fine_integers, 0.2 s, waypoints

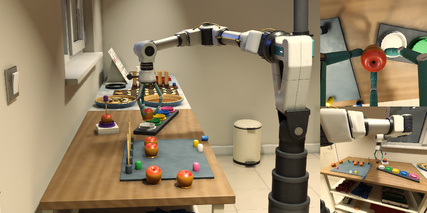R 568 -351 913, 0 0 -100, -62 -79 0, 50, tips 0 -32 199, 28 16 200, -26 16 199. Base. Camera 572 1597 1379, -3 -98 -22, -100 4 -1
56832,-35102,91280,-29651,10246,-7,5047,0,-3175,19892,2808,1624,19980,-2644,1563,19910,0,0,0

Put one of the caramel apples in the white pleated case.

57068,-40243,90149,-29683,10259,-35,3581,0,-2359,19719,1698,922,19723,-1754,984,19690,-1,3,-2
